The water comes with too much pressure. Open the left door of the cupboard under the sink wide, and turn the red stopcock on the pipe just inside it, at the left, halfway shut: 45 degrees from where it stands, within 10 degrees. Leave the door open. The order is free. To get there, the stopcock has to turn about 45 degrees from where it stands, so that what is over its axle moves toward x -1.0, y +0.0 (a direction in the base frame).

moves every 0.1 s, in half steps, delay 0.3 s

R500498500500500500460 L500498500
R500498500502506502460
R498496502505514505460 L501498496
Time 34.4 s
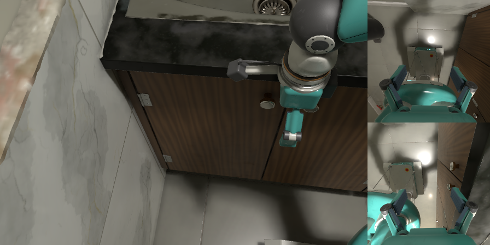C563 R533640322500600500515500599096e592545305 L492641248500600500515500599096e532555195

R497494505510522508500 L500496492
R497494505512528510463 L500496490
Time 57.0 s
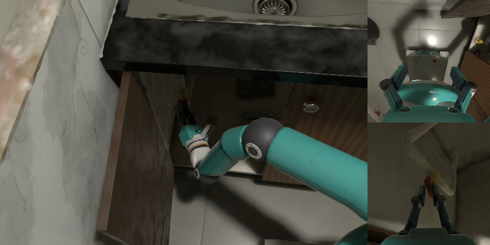C563 R476746385467507594572567520016e527678326 L491675241500600500515500599096e533588190

hold
R500500500502500510500
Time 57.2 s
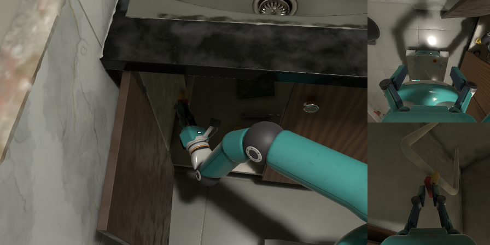C563 R476747385467503594565573521016e528681325 L491675241500600500515500599096e533588190

hold
hold
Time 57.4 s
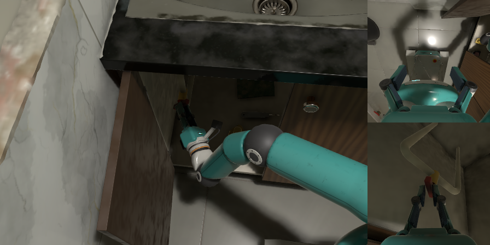C563 R476747385467501594562575522016e528682325 L491675241500600500515500599096e533588190

R500498500500500500500
hold
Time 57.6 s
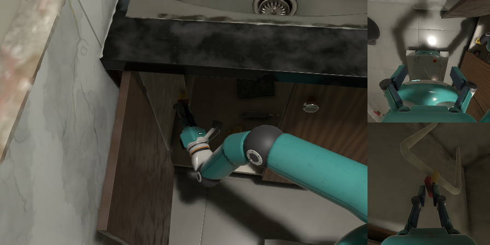C563 R476747385467500594562576522016e528683325 L491675241500600500515500599096e533588190

hold
hold
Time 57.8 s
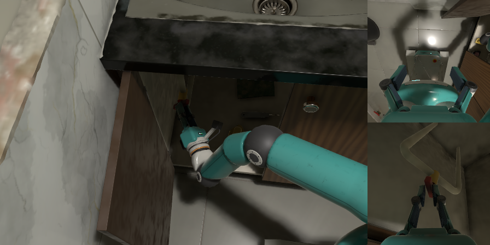C563 R476747385467501594562576521016e528682325 L491675241500600500515500599096e533588190

R500498500500500500500
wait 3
R500498500500500500522
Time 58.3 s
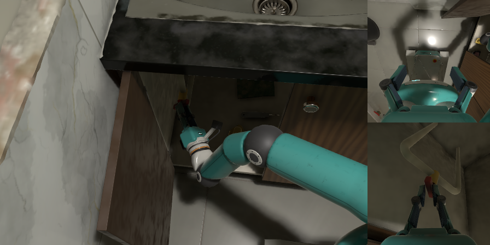C563 R476747385467501594562575521016e528682325 L491675241500600500515500599096e533588190

hold
hold
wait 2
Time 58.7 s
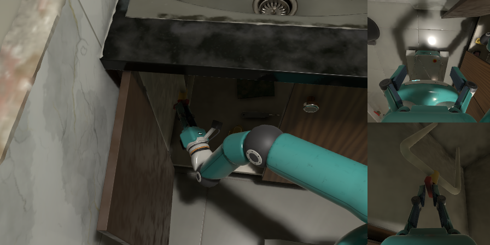C563 R476747385467501594563575521020e528682325 L491675241500600500515500599096e533588190

hold
hold
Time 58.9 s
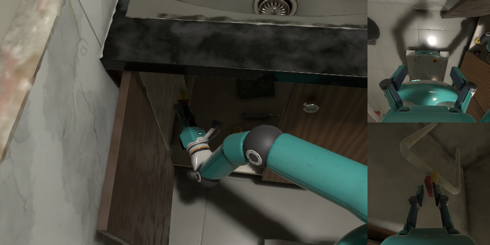C563 R476747385467501594563575521037e528682325 L491675241500600500515500599096e533588190

hold
hold
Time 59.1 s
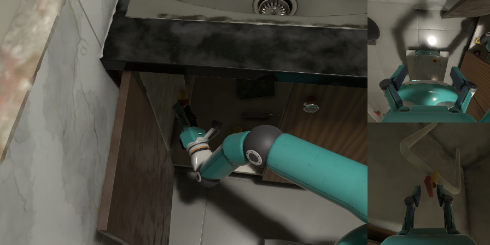C563 R476747385467501594562575521038e528682325 L491675241500600500515500599096e533588190

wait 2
R506496488501500506500
R512498471502500508500
R520498450
R523494437500500502500
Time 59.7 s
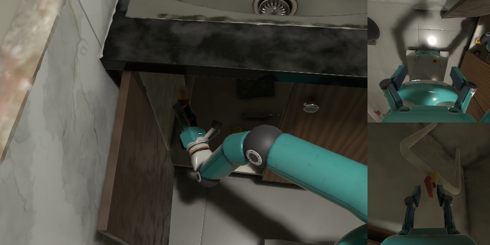C563 R476747384467500594561576521038e528682325 L491675241500600500515500599096e533588190

R525490431
R527488430
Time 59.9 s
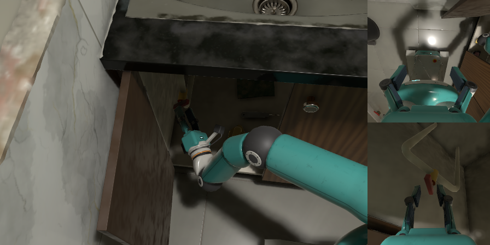C563 R478747379467499594560577522038e527682324 L491675241500600500515500599096e533588190

R524486435
R521486446
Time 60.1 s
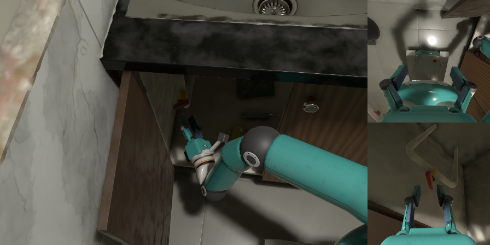C563 R481746371467499594560577522038e525679322 L491675241500600500515500599096e533588190

R513490464
R505494485
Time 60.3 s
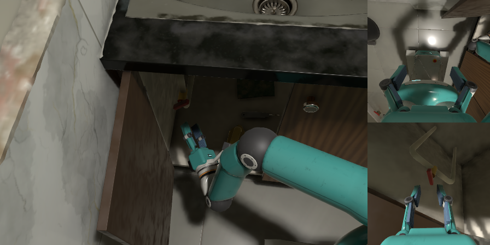C563 R483745364466499594560577522038e523677320 L491675241500600500515500599096e533588190

hold
hold
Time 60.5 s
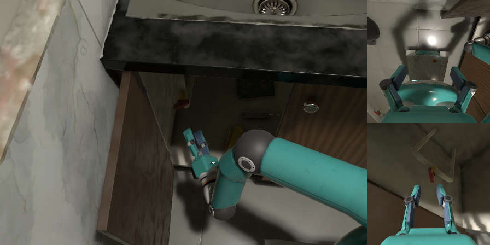C563 R485744359467499594560577522038e522676319 L491675241500600500515500599096e533588190

hold
hold
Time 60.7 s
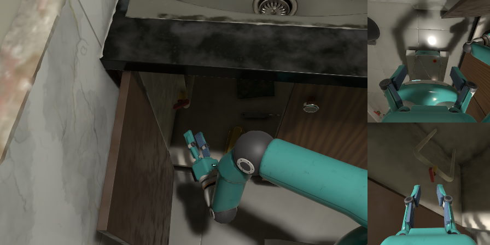C563 R485744359467499594560577522038e522676319 L491675241500600500515500599096e533588190

hold
hold
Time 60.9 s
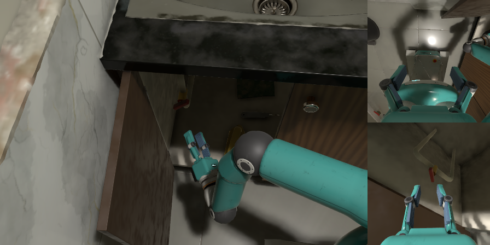C563 R485744359467499594560577522038e522676319 L491675241500600500515500599096e533588190

hold
hold
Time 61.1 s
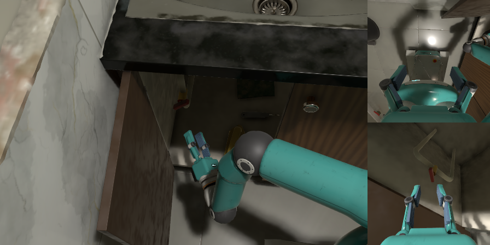C563 R485744359467499594560577522038e522676319 L491675241500600500515500599096e533588190

hold
hold
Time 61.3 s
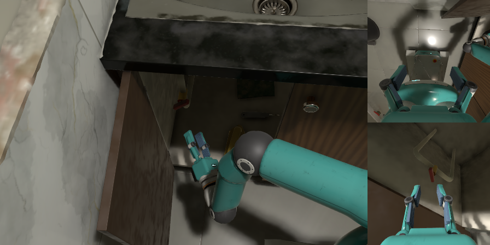C563 R485744359467499594560577522038e522676319 L491675241500600500515500599096e533588190

done
